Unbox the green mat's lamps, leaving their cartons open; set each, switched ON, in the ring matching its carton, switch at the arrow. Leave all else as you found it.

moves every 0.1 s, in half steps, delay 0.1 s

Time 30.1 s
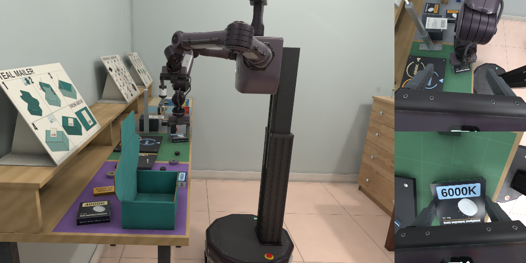C516 R477623642500600500596500528088e492504697 L473552616499574567600500501102e535493522

R502454501
R502440501499500502500
R502430501494502501500
R502430501487504500500
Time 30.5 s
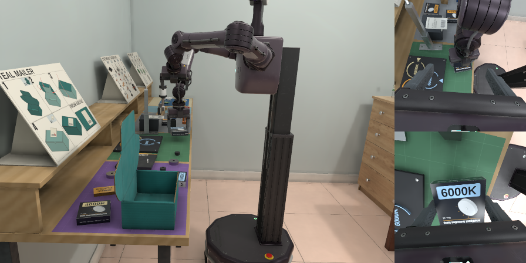C516 R477611642500600498596501527088e493496701 L473552616499574567600500501102e535493522

R499436502476508498500
R496444502463512495500 L502502507
R495448503451516493500 L502510517
R493450502444518492500 L501524530
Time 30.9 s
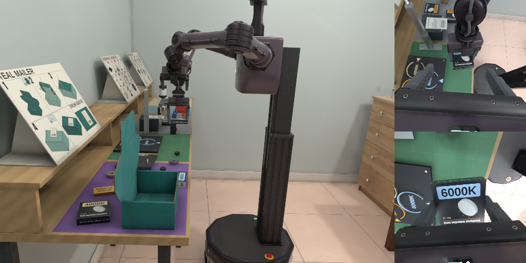C516 R475598642501596472598504518088e498494723 L473554618499574567600500501102e534493523

R494450501441516493500 L503538544
R494450501444514492500 L503546549
R496454502451514490500 L502548548
R497464500461510491500 L501546543
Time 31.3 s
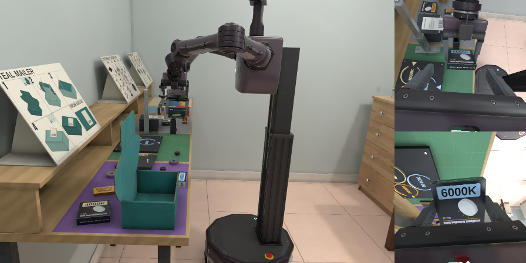C516 R474587642501576435600502504088e509502747 L473563628499575567600500501102e526495527

R497476500474506494500 L502538535
R500486500486504499500 L502528525
L503518515
R503498500498500499500 L504508508
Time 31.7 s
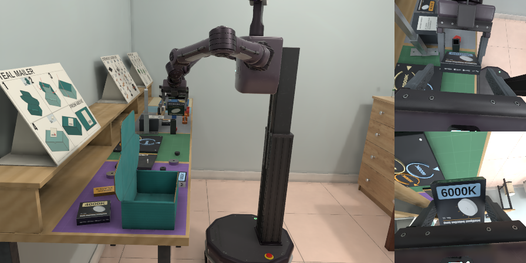C516 R473584642500567426600500501088e513506752 L473570634499574567600500501102e521497530

L503502503
R503500500500500500500
R502500501
hold
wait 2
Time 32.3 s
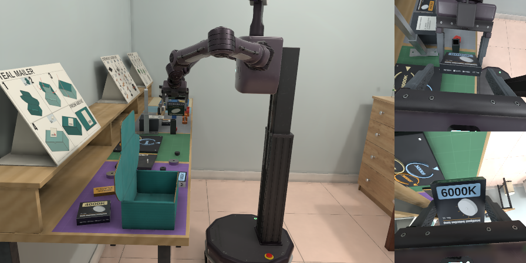C516 R473584642501567426600500501088e513506752 L473571634499574567600500501102e521497531

L501498498
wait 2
L503498500
hold
L504500501500500500497
L503504505e493494505
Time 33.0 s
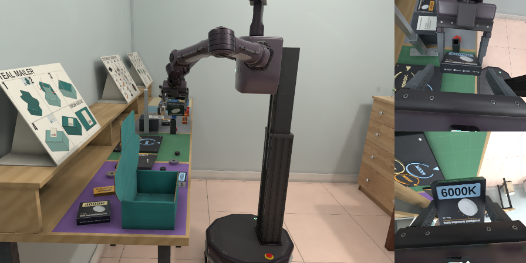C516 R473584642501567426600500501088e513506752 L473571634499574567600500501102e521497531

L504508508
L503512513
L504516514
L504514511
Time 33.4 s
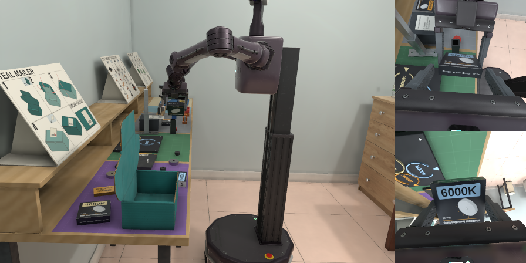C516 R473584642501567426600500501088e513506752 L473574637499574567600500501099e519497532

L502508507
hold
hold
L503498500500500500497
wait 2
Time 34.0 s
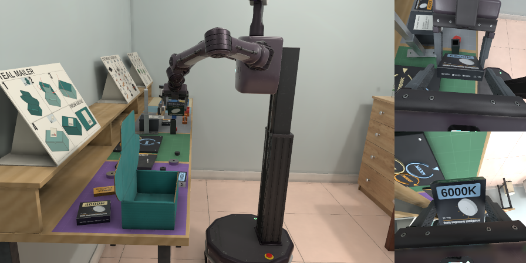C516 R473584642501567426600500501088e513506752 L473575637499574567600500501099e518498533

hold
L503500500500500500497
hold
R503498500 L503498500500500500497
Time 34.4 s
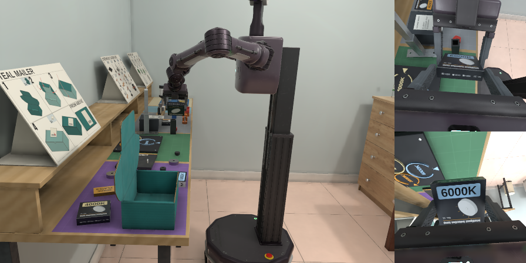C516 R473584642501567426600500501088e513506752 L473575637499574567600500501093e518498533

hold
L502498501500500500497
hold
L502498501502500501497
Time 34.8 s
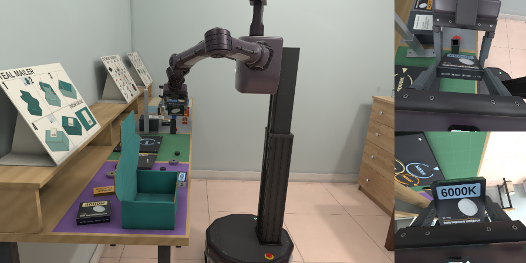C516 R473584642501567426600500501088e513506752 L473575637500574567600500501089e518498533

L503498500
hold
L503496497
L501494496500500500497
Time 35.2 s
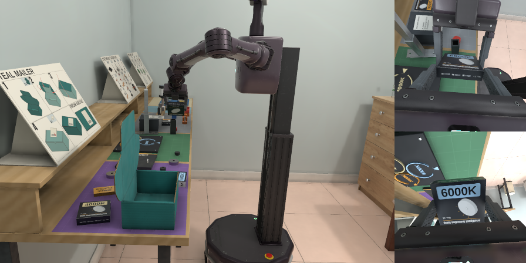C516 R473584642501567426600500501088e513506752 L473575637499574567600500501089e518498533

L501494496
L502492494
L502492491
L502492491
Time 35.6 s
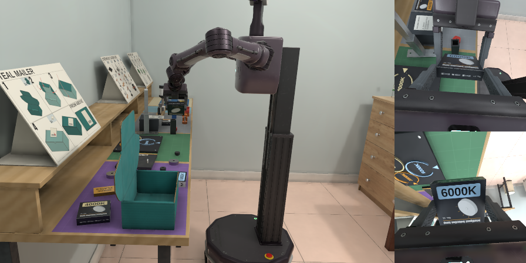C516 R473583641501566425600500501088e513506752 L473574637500574567600500501090e519498532

L500494490
L499494492
L500494490503500500500
L500496490507500501500
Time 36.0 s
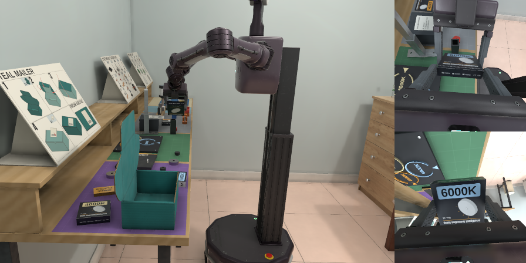C516 R473583641501566425600500501088e513506751 L473573636500573569600500500090e520498531

L500498490513498500500
L500498490517498501500
L502496488522498502500
L502498491526500500500
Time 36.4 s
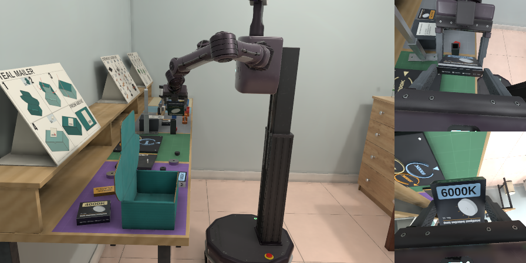C516 R473584641501567426600500501088e513506751 L473573634499563578600500501089e525503527

L501500493528500500500
L501500493530500499500
L501500493531500500500
L502500494530500501500
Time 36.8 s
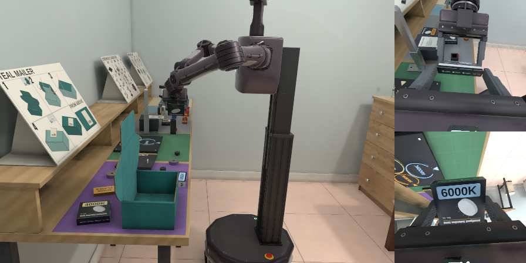C516 R473584642501567426600499501088e512506751 L473573633499543590600500501089e529510523

L504500493530500501500
L502500494530500501500
L502502494531500500500
L501502493531498500500
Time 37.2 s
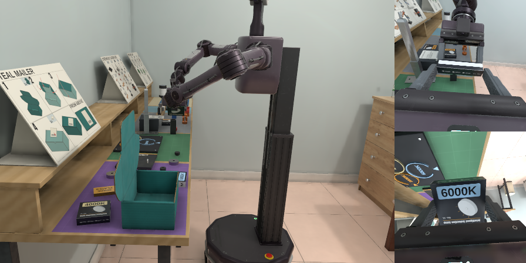C516 R473584642501567426600500501088e512506751 L473573632499520598600500501089e531518523

L501502493530498501500
L502502494530500501500
L501502496531500500500
L501504496531500500500
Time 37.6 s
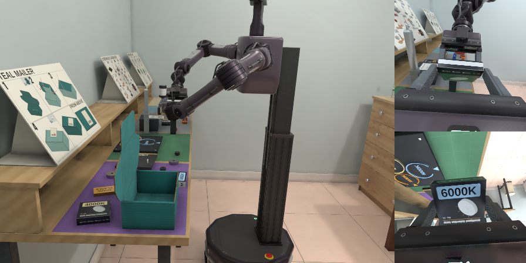C516 R473584642501567426600500501088e512506751 L473574631499496600600500501089e530528525

L501504496530498501500
L504504495528498500500
L503502497524498499500
L503502497518500500500
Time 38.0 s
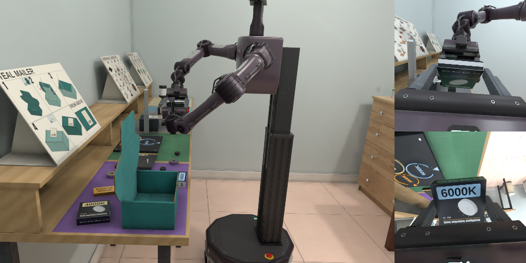C516 R473584642501568426600499501088e512506751 L473574631499475597600500501089e531540529

L503502497510500500500
hold
hold
hold
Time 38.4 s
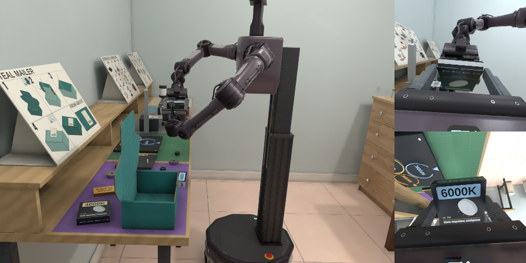C516 R473584642501567426600500501088e512506751 L473574630499470595600500501089e531543531

hold
hold
hold
L501500498499498502512
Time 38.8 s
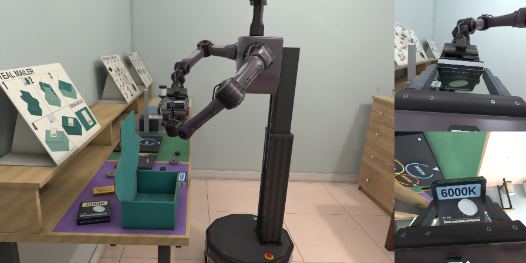C516 R473584642501567426600500501088e512506751 L473574630499470595600500501089e531543531

hold
hold
L501500498498500499500
hold
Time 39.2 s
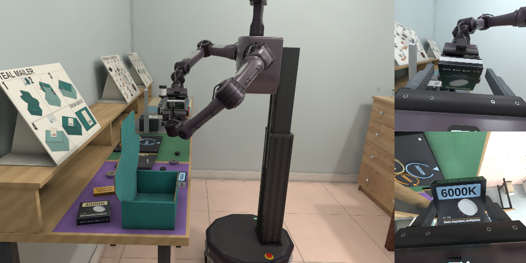C516 R473584642501567426600500501088e513506752 L473575630499471596600500501101e532543530

R503498500 L504498495497500500500
R503500497501502498500 L504500485492500501500
R509502489503510490500 L503500471479502501500
R514506480505518481500 L504496457469502500500
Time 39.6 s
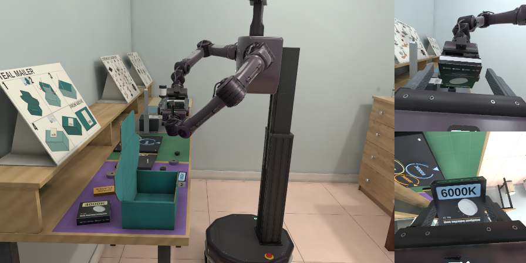C516 R474584641501568427600496497088e512506751 L473575627499479598600500501101e532538527

R525508479509526474500 L507488454457500501500
R541506485512536466500 L513480456448500501500
R557502500515542460500e498492499 L518472463440500500500
R569496513513544459500 L520468470439502499500
